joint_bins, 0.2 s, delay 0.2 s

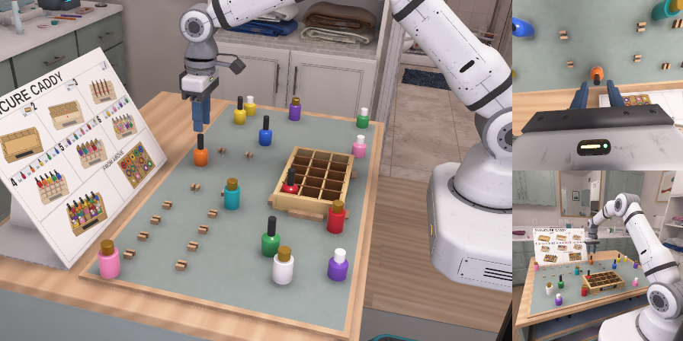R joints -3 42 75 0 64 4, 701 35 119, -1 0 -100, 1 100 0, 35. Torso joints 522. Base. Camera 336 1026 601, 20 -84 -50, -97 -25 4

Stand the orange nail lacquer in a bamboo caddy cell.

128 128 128 128 128 128 81 128 128 128 128
